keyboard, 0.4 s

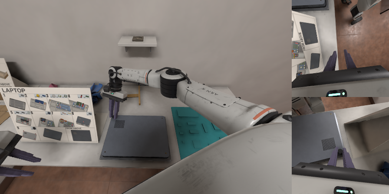R -193 516 328, -17 89 -42, -92 0 38, 20. L -423 449 65, 0 100 0, 8 0 -100, 31. Base. Head -24 47. Camera 1366, 0 73 68, 100 0 0

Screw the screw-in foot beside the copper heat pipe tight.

R> w1 e32 x8
